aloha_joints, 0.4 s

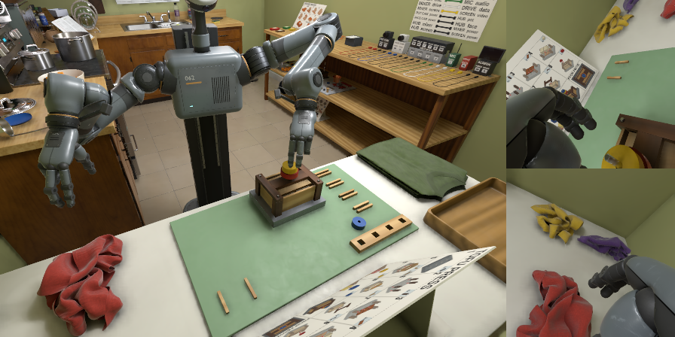R joints 24 60 3 117 46 -101 42, 558 -402 253, 0 0 -100, 94 -34 0, 96, tips 16 -12 122, 29 106 123, 6 107 124, -13 40 66. L joints 122 89 -121 129 82 -37 41, 553 179 214, 1 -1 -100, -89 45 -2, 68, tips 17 -4 124, 27 -89 125, 6 -89 125, -13 -41 66. Torso joints 615. Camera 1155 -154 672, -76 25 -60, 31 95 0
[2.123, 1.545, -2.112, 2.252, 1.431, -0.647, 0.722, 0.71, 0.017, -0.004, 0.124, 0.027, -0.089, 0.125, 0.006, -0.089, 0.125, -0.013, -0.041, 0.066, 0.426, 1.052, 0.058, 2.038, 0.809, -1.759, 0.741, 1.00, 0.016, -0.012, 0.122, 0.029, 0.106, 0.123, 0.006, 0.107, 0.124, -0.013, 0.040, 0.066, 0.615]

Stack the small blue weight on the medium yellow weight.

[2.158, 1.509, -2.143, 2.199, 1.309, -0.768, 1.056, 0.71, 0.017, -0.004, 0.124, 0.027, -0.089, 0.125, 0.006, -0.089, 0.125, -0.013, -0.041, 0.065, 0.425, 1.052, 0.058, 2.039, 0.808, -1.758, 0.741, 1.00, 0.017, -0.012, 0.122, 0.029, 0.105, 0.124, 0.006, 0.107, 0.124, -0.013, 0.040, 0.066, 0.615]
